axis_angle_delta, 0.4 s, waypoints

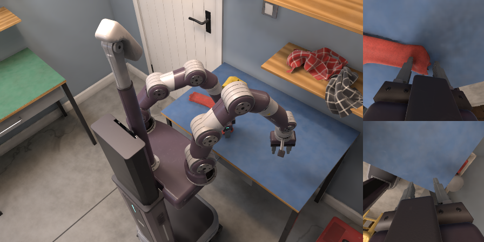R 378 -362 952, 14 1 -99, 63 -78 8, 50. L 413 -37 779, 11 4 -99, -62 -78 -10, 53. Base. Camera -384 -659 2066, 41 51 -76, 70 -71 -9

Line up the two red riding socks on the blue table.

right position: 0.0 0.0 0.0
left position: 0.0 0.0 -0.5
base: 0.0 0.0 0.0
